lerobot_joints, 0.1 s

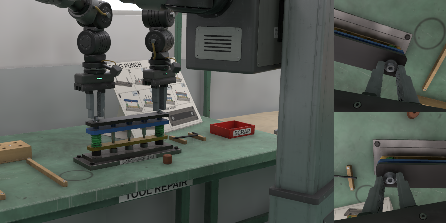R joints 99 14 -118 118 -64 -3 14, 424 -121 1011, 0 0 -100, 7 100 0, 21. L joints 95 12 -111 99 -69 2 -18, 496 97 1012, -1 0 -100, 24 97 0, 22. Torso joints 872. Base. Camera -500 1135 1293, 57 -80 -19, -81 -58 1
{"right_j1.pos": 99.2, "right_j2.pos": 14.4, "right_j3.pos": -117.7, "right_j4.pos": 117.7, "right_j5.pos": -63.6, "right_j6.pos": -3.3, "right_j7.pos": 14.3, "right_grip.pos": 19, "left_j1.pos": 95.0, "left_j2.pos": 12.1, "left_j3.pos": -111.2, "left_j4.pos": 98.6, "left_j5.pos": -69.2, "left_j6.pos": 2.2, "left_j7.pos": -18.2, "left_grip.pos": 20, "t1.pos": 871.7, "forward.pos": 0.0, "left.pos": 0.0, "turn_left.pos": 0.0}

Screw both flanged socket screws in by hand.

{"right_j1.pos": 100.1, "right_j2.pos": 13.9, "right_j3.pos": -119.3, "right_j4.pos": 117.9, "right_j5.pos": -62.0, "right_j6.pos": -3.3, "right_j7.pos": -17.8, "right_grip.pos": 19, "left_j1.pos": 94.2, "left_j2.pos": 12.6, "left_j3.pos": -110.1, "left_j4.pos": 98.6, "left_j5.pos": -70.1, "left_j6.pos": 1.5, "left_j7.pos": 14.4, "left_grip.pos": 20, "t1.pos": 871.4, "forward.pos": 0.0, "left.pos": 0.0, "turn_left.pos": 0.0}
